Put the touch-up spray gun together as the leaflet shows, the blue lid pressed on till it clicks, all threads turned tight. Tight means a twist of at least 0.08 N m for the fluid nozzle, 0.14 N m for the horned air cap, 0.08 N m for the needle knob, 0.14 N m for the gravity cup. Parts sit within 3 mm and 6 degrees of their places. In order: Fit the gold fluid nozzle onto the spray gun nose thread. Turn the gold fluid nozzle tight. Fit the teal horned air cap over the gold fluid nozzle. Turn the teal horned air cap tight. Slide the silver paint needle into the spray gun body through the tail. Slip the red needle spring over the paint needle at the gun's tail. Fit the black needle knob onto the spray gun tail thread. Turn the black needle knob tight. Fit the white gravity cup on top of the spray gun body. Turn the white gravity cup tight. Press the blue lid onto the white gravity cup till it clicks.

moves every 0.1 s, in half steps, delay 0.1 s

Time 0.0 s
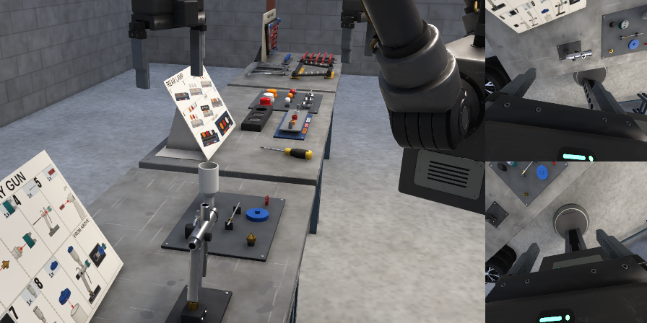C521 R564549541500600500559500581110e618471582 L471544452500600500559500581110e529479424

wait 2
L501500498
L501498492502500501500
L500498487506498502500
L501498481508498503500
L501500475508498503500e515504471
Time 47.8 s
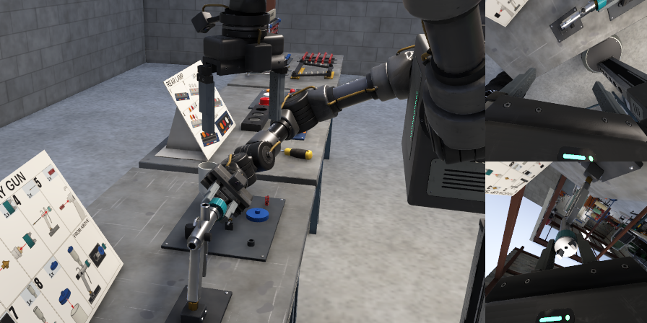C521 R486616483479500402567572486040e538596600 L500556436500600500581500558110e544487391

R499498491510500548500e483474487
R498500493509500540500e481466489
R498500493506500524500e483472487
R500500494502500511500e487482489
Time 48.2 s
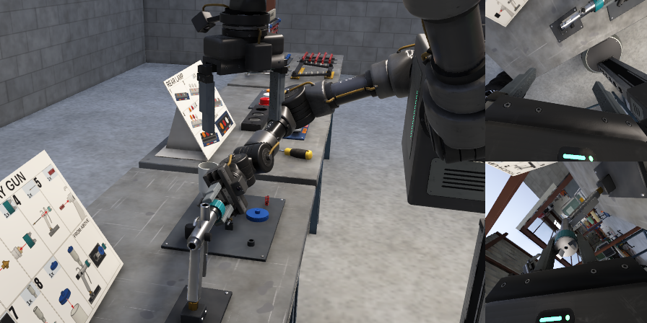C521 R486616482479500402543590490040e535590598 L500556436500600500581500558110e544487391

R502500494499500502500
R501500496498500489500
R501500496494500470500
R501500496486500435500
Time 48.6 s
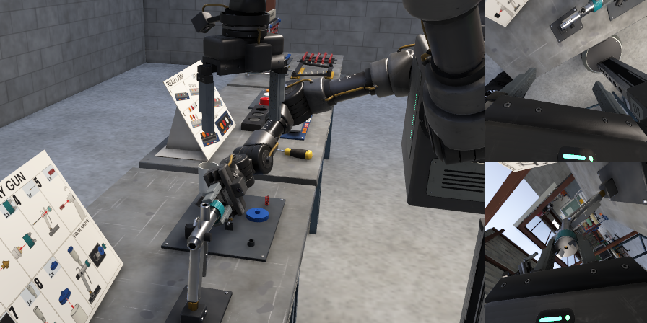C521 R486616481479500402545589490040e534589597 L500556437500600500582500558110e545487391

R501502496478500402500
R501500496476500387500
R501500496473500381500
R501500496473500381500
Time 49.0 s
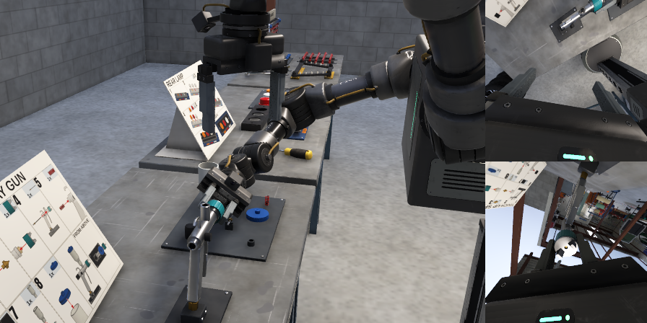C521 R486616481479500402591537480040e538596598 L500556437500600500581500558110e545487391

R501500496474500380500
R501500496473500381500
R501500496473500381500
R501500496473500381500
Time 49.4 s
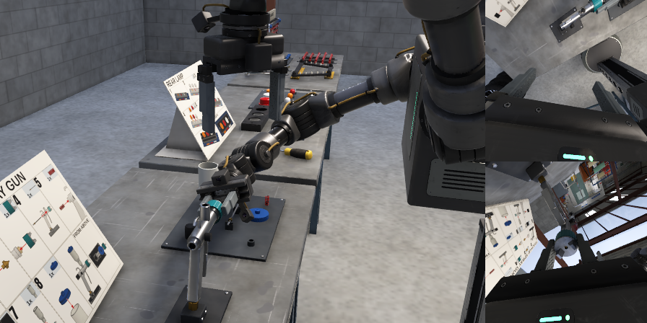C521 R486616481479500402585451482040e542604598 L500556436500600500581500558110e545487391

R501500496473500381500
R501500496474500380500
R501500496473500381500
R501500496473500381500
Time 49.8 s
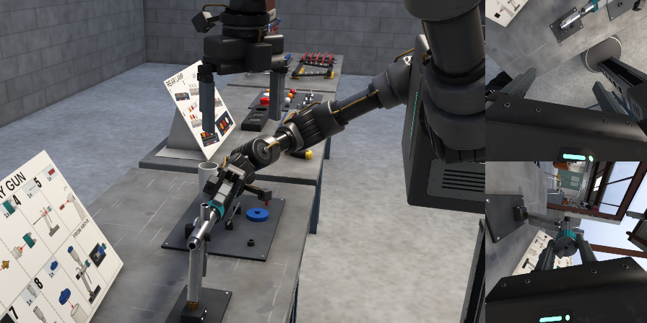C521 R486616481479500402517402496040e545611595 L500556436500600500581500558110e545487391

R501500496475500382500
R501500496473500381500
R501500496473500381500
R501500496474500380500e515524478
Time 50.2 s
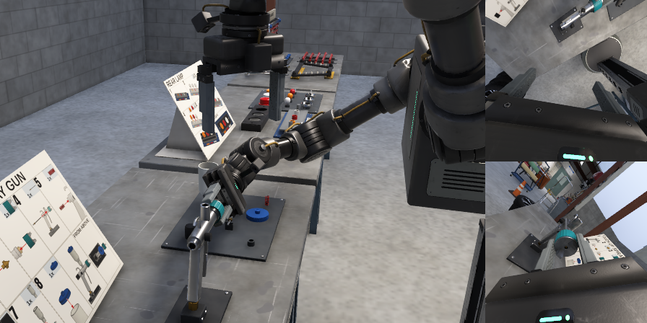C521 R486616481479500402437424514040e549617590 L500556436500600500581500558110e545487391

R501500496475500382500
R503500497475500382500
R503500497475500382500e513520475
R503500497474500380500
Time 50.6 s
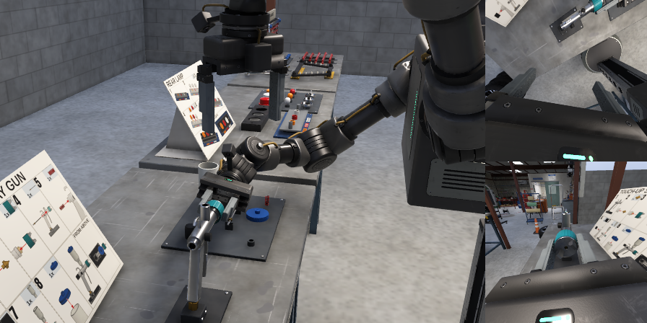C521 R486616481479500402402501521040e552621586 L500556436500600500581500558110e545487391

R503500497474500380500
R503500497474500380500
R503500497473500381500
R503500497475500382500
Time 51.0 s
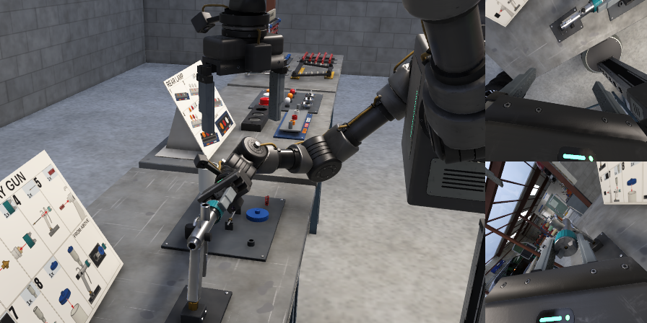C521 R486616481479500402439578513040e554625579 L500556436500600500581500558110e544487391

R503500499475500382500
R503500499474500380500
R503500499474500380500
R503500499475500382500
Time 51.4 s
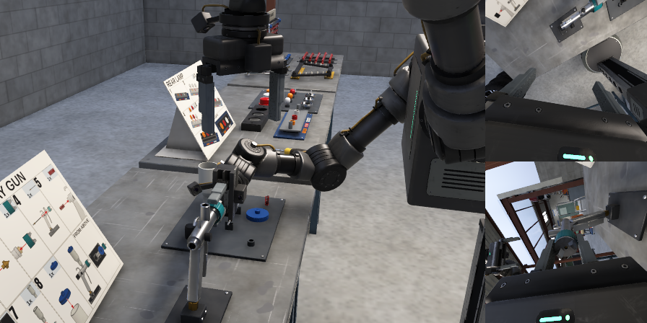C521 R486616481479500402520598496040e556628571 L500556436500600500581500558110e544487391

R503500499476500391500
R503500499485500431500
R503500499493500472500
hold
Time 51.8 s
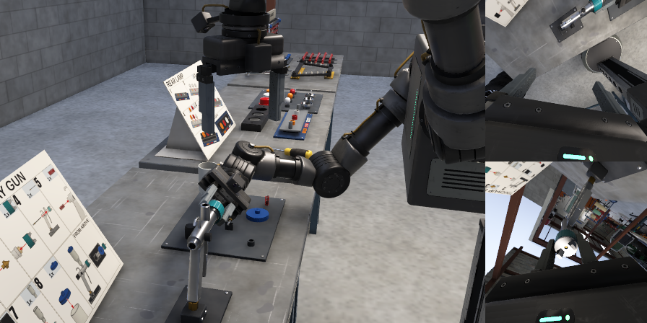C521 R486616481479500402573567484040e557629567 L500556436500600500581500558110e544487391

hold
R503500499500500500512
hold
hold
hold
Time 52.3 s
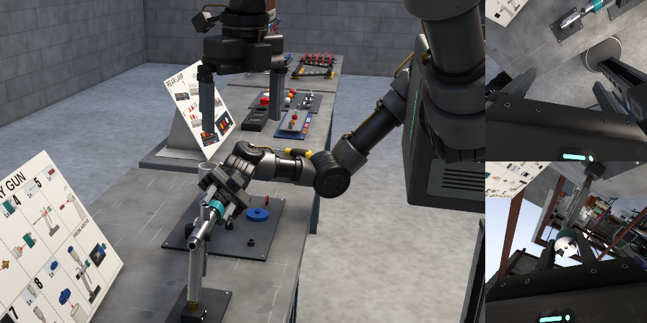C521 R486616481479500402573566484050e557629566 L500556436500600500581500558110e544487391

R500500500502500507500
R500500500511500547500
R499500502519500592500
R501500503524500613500
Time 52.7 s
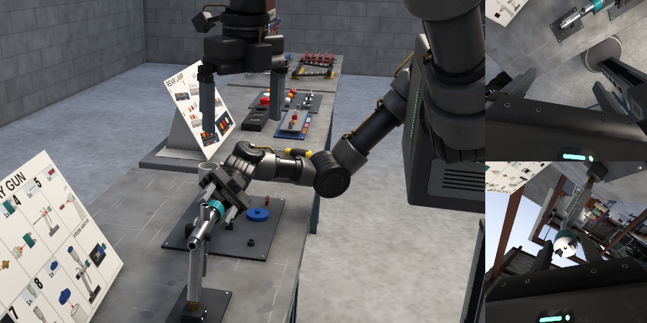C521 R486616480479500402563576486052e557629567 L500556436500600500581500558110e544487391

R501500503525500618500
R502500501525500618500
R500500500525500618500
R500500500527500619500
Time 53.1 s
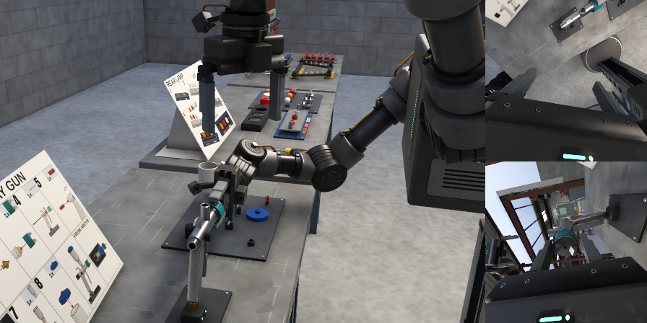C521 R486616481479500402473596506052e555627576 L500556436500600500581500558110e544487391

R499500502525500618500
R499500502525500618500
R500500500527500619500
R502500501525500618500
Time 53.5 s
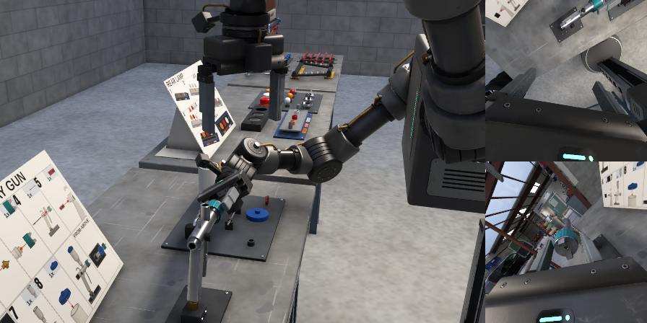C521 R486616481479500402414548518052e553624582 L500556436500600500581500558110e544487391

R502500501524500620500
R499500502524500620500
R500498500525500618500
R500500500527502619500
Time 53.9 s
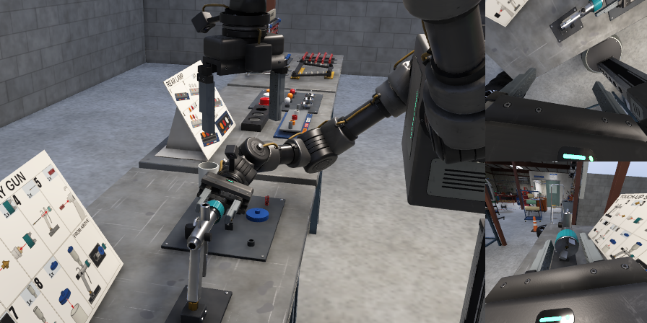C521 R486616481479499402410461519052e550619588 L500556436500600500581500558110e544487391

R500500500525502618500
R500500500524500620500
R502500501527500619500
R500498500527500619500e480464520
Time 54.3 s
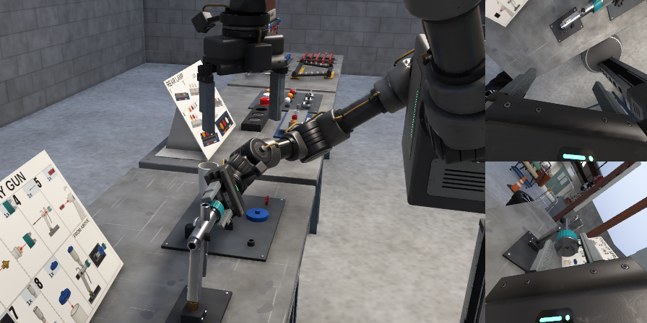C521 R486616481479500402473404506052e547614593 L500556436500600500581500558110e544487391

R499500502525500618500
R499500502525500618500
R500500500525500618500
R500500500525500618500
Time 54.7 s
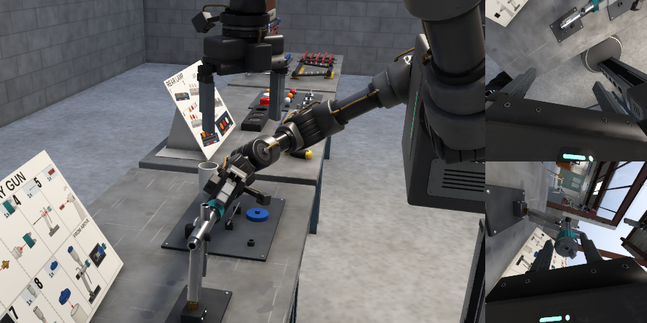C521 R486616481479500402565426486052e542605597 L500556436500600500581500558110e544487391

R500502500525500618500
R500500500524500620500
R500498500524500620500
R502500501527500619500e480460501
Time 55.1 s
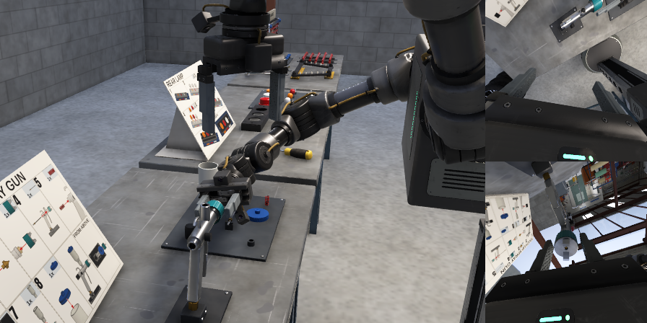C521 R486616481479500402598506479052e539598598 L500556436500600500581500558110e544487391

R502500501525502612460
R500500500515500569460
R500500500505500525460
R500498500500500504460
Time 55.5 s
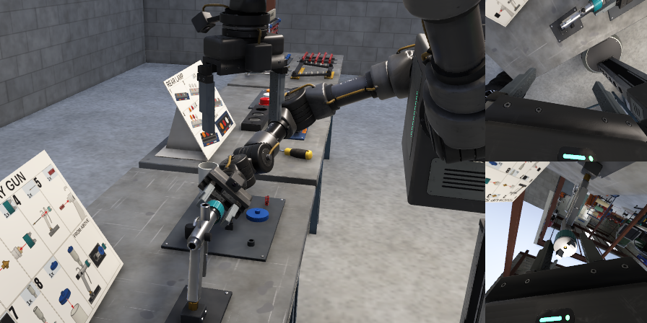C521 R486616481479500402575564484045e537594598 L500556436500600500581500558110e544487391

R503500499500500500490
R503500499499500497490
R502500501497500490490
R503500499488500451500
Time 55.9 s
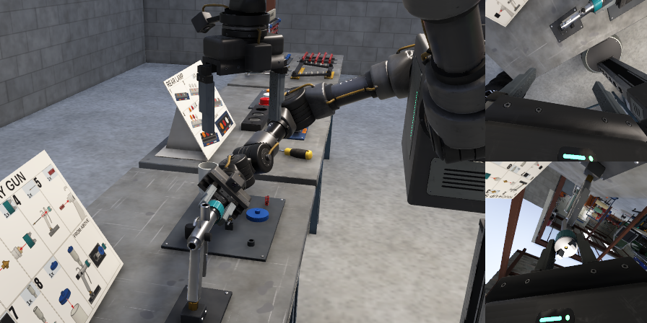C521 R486616481479500402575564484040e537594598 L500556436500600500581500558110e544487391

R503500499479500407500
R503500499475500384500
R502500501474500380500
R502500501473500381500
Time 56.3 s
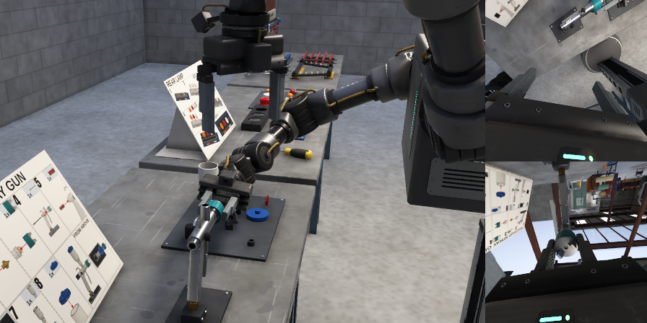C521 R486616481479500402597491479040e540600598 L500556436500600500581500558110e544487391

R502500501473500381500e515530495
R502500501473500381500
R502500501475500382500
R500500500475500384500
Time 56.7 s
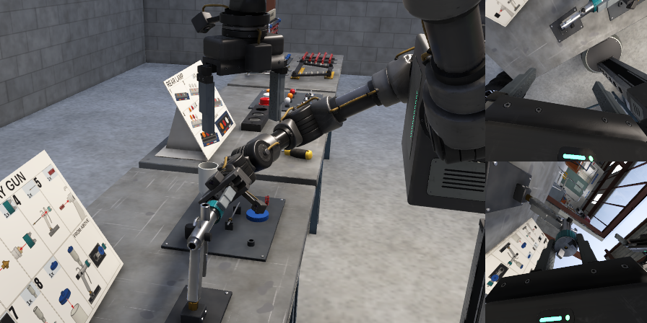C521 R486616481479500402554417488040e543606597 L500556436500600500581500558110e544487391

R500500500473500381500
R500500500474500380500
R500500500474500380500
R500500500473500381500
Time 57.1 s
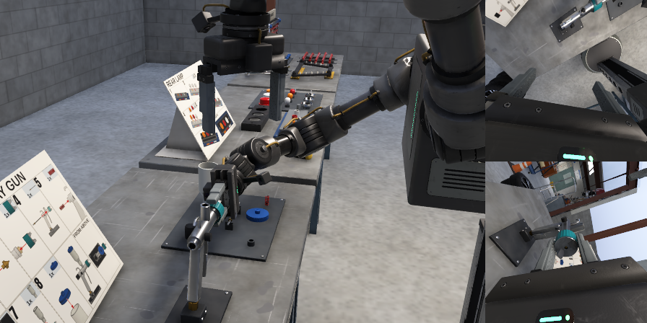C521 R486616481479500402469405507040e547614593 L500556436500600500581500558110e544487391

R500500500475500384500
R502500501473500381500
R502502501475500382500
R502502501475500382500
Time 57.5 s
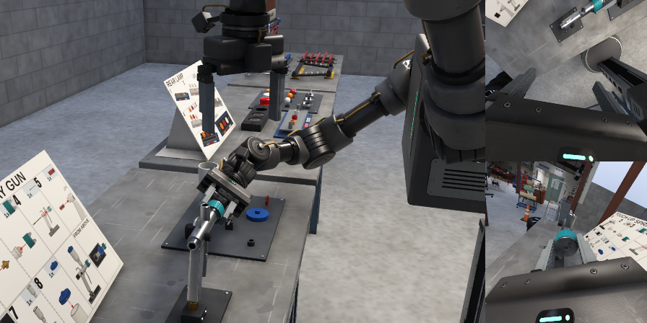C521 R486616481479500402408465520040e550620588 L500556436500600500581500558110e544487391

R502502501475500382500
R502502501474500380500
R502502501475500382500e512518474
R502502501475500382500
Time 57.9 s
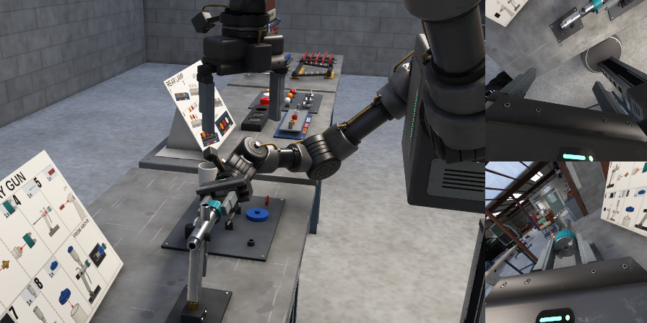C521 R486616481479500402411541519040e553623583 L500556436500600500581500558110e544487391

R502502501474500380500
R502502501474500380500
R502500501475500382500
R502500501475500382500
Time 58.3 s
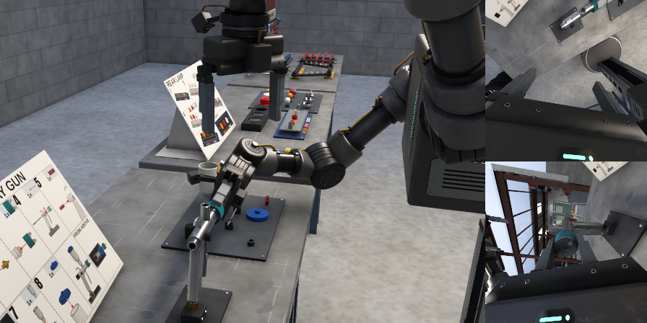C521 R485616481479500402476597505040e555627576 L500556436500600500581500558110e544487391

R502500501473500381500
R502500501474500380500
R502500501477500389500
R502500501485500431500
